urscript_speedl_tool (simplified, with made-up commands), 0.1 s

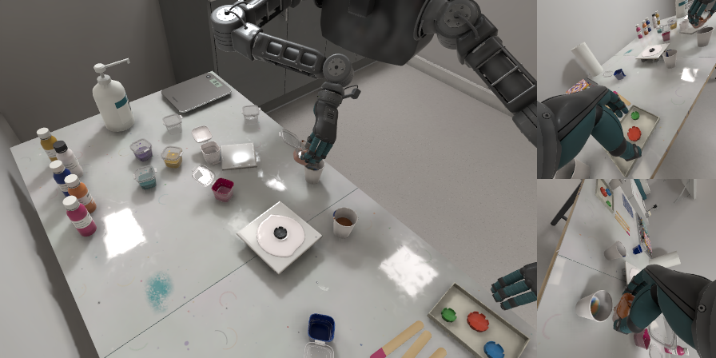R 117 674 716, -44 90 -3, 8 0 -100, 44, tips 16 15 125, 21 73 125, 4 75 125, -12 73 122. L 490 665 320, -3 99 14, 98 1 19, 66, tips 15 -6 125, 21 -87 125, 4 -88 125, -12 -88 122. Base. Camera 787, 0 74 68, 100 0 0

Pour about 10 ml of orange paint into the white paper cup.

right: speedl(in_tool([0.015, 0.001, -0.009, 0.00, 0.60, 0.00]), a=5)
right: rq_move(177)
right: set_thumb([0.000, 0.000, 0.000])
right: set_index([0.000, 0.000, 0.000])
right: set_middle([0.000, 0.000, 0.000])
right: set_ring([0.000, 0.000, 0.000])
left: speedl(in_tool([0.000, 0.000, 0.000, 0.00, 0.00, 0.00]), a=5)
left: rq_move(77)
left: set_thumb([0.000, 0.000, 0.000])
left: set_index([0.000, 0.000, 0.000])
left: set_middle([0.000, 0.000, 0.000])
left: set_ring([0.000, 0.000, 0.000])
set_base([0.000, 0.000, 0.00])
